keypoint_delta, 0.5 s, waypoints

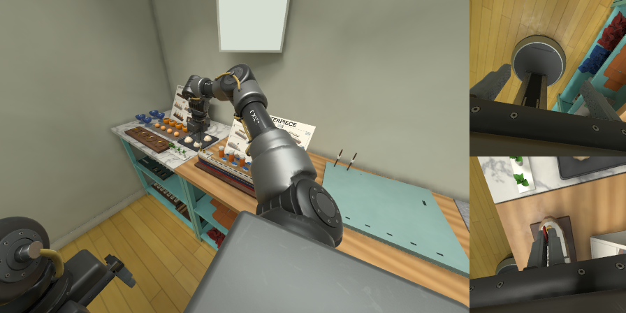R -189 410 723, -16 98 11, 59 0 80, 5. L -228 363 51, 0 100 0, 45 0 89, 110. Base. Head -63 35. Camera 552, 0 58 81, 100 0 0

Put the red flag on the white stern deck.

R498501500504500506499500498 L500500500 B500500500
